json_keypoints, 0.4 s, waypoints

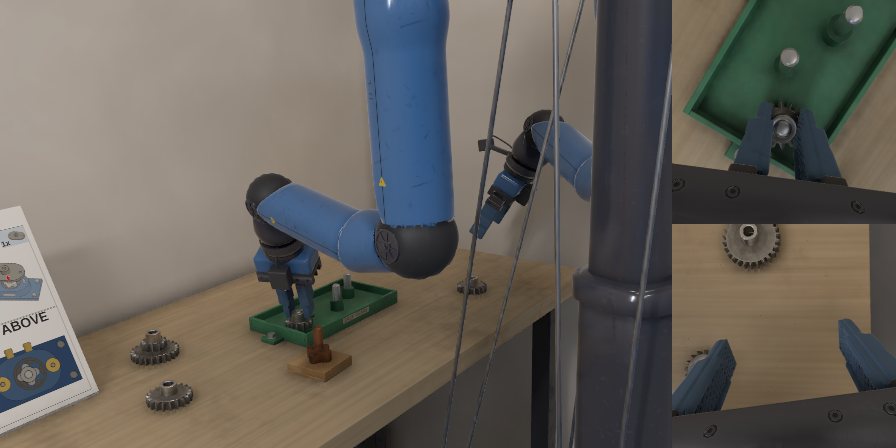R 431 -296 984, 48 18 -86, 42 -91 5, 94. L 415 164 927, 23 -29 -93, -79 -61 0, 23. Base. Camera -616 767 1375, 81 -54 -25, -56 -82 -5
{"right": {"points": [372.8, -317.1, 1086.3, 407.1, -244.0, 980.9, 454.8, -347.4, 986.3]}, "left": {"points": [387.2, 199.3, 1038.0, 397.4, 151.0, 926.5, 431.8, 177.6, 926.6]}, "base": [0.0, 0.0, 0.000]}

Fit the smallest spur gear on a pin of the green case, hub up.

{"right": {"points": [372.9, -317.2, 1086.5, 407.3, -244.0, 981.0, 455.0, -347.4, 986.5]}, "left": {"points": [388.5, 198.7, 1038.2, 391.6, 146.6, 926.3, 438.0, 182.0, 926.3]}, "base": [0.4, -0.1, 0.000]}
